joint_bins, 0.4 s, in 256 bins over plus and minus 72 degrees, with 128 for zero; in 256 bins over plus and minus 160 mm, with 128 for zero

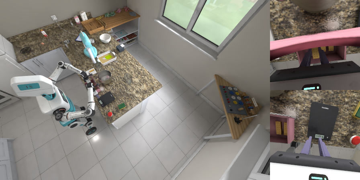R joints 100 35 -85 98 -83 103 -116, 461 -162 127, 1 -7 -100, 0 -100 7, 30. L joints 109 27 -107 94 107 -81 64, 469 105 75, 0 -1 -100, 1 -100 1, 29. Torso joints 374. Base. Camera 483 -923 1378, 30 37 -88, 79 -62 1

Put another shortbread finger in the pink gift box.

128 128 128 128 128 128 128 60 120 125 122 128 121 138 131 53 128 128 128 128
